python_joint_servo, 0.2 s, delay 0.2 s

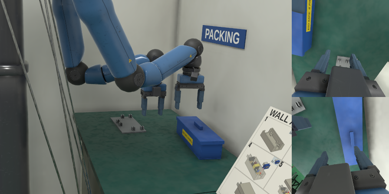R joints -25 25 87 0 -112 -58, 530 -8 166, 0 0 -100, 99 -12 0, 80. L joints -19 2 108 0 -111 -71, 421 100 112, 0 0 -100, -100 0 0, 60. Torso joints 706. Base. Camera -51 -1190 511, 31 92 -24, 95 -31 5
right.servo_j([-0.434, 0.436, 1.512, -0.002, -1.948, -1.014])
right.gripper.move(0.080)
left.servo_j([-0.326, 0.035, 1.893, 0.003, -1.932, -1.244])
left.gripper.move(0.060)
torso.move(0.706)
base.move(0.000, 0.000, 0.000)

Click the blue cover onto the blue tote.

finish()
